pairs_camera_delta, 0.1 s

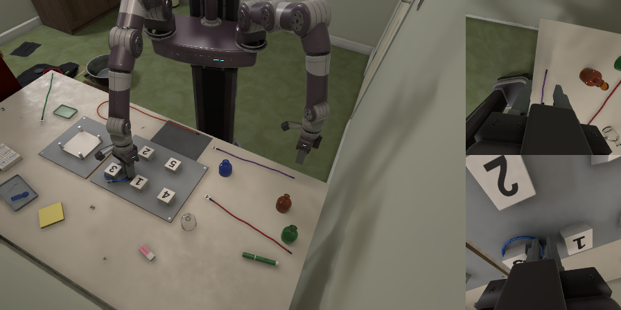R -410 67 1103, -9 75 66, 80 45 -40, 15. L 264 5 1066, -2 65 76, -47 66 -59, 44. Base. Camera 956, 5 -61 -79

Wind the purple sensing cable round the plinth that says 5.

R: position x=+2 y=-15 z=-19 rotation rx=-0.5 ry=+0.7 rz=+0.7 | L: position x=+0 y=+0 z=+0 | base forward=+0 left=+0 turn_left=+0.0
